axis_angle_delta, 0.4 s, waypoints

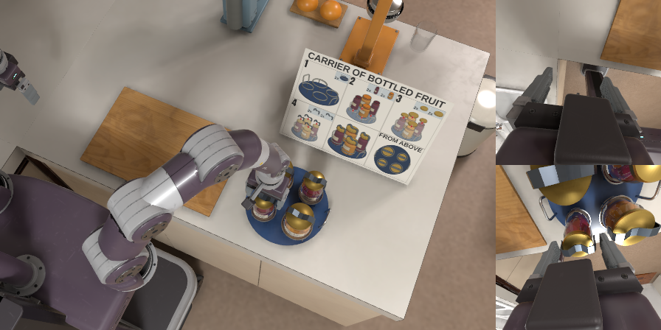R 376 -388 1048, -9 1 -100, -2 -100 -1, 78. L 333 304 1183, 0 0 -100, 0 -100 0, 94. Base. Camera -11 -515 2330, 33 15 -93, 41 -91 0

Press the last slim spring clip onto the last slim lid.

right position: 0.1 0.0 1.9; rotation: -0.41 -0.27 0.87 0.9
left position: 0.1 0.0 0.0
base: 0.0 0.0 0.0
